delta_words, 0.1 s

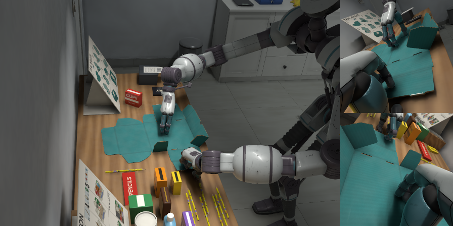R 62 1125 1548, -1 100 -1, -19 -1 -98, 86, tips 19 3 153, 28 110 154, 6 109 154. L 162 1142 1244, -7 97 23, 55 23 -80, 23, tips 24 -28 133, 25 -88 135, 8 -55 92. Base. Camera 1147, 4 56 83, 100 -7 0

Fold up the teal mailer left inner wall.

R right 3 down 25 away 1 ccw 1 tipright 1 close 3t502504501i501499500m501502501 L left 3 down 5 away 6 tipaway 0 open 1t500500500i500499499m500500501 B500500500
